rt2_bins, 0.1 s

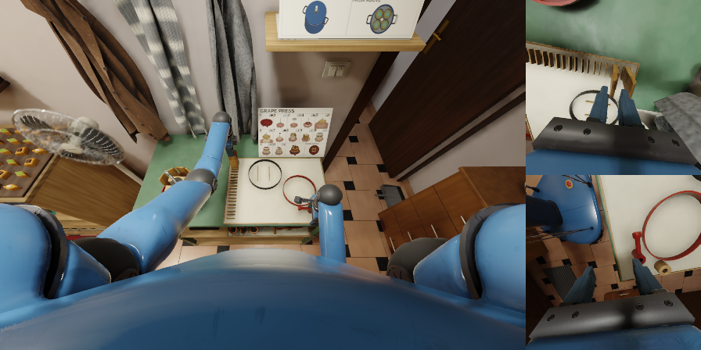R 321 -218 176, 0 0 -100, 100 -3 0, 67. L 659 173 179, 0 0 -100, 100 1 0, 22. Base. Head 0 61. Camera 96 0 936, 49 0 -87, 0 -100 0

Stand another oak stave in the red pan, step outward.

0 128 128 128 128 128 128 74 128 127 119 128 128 128 196 128 128 128 128 128
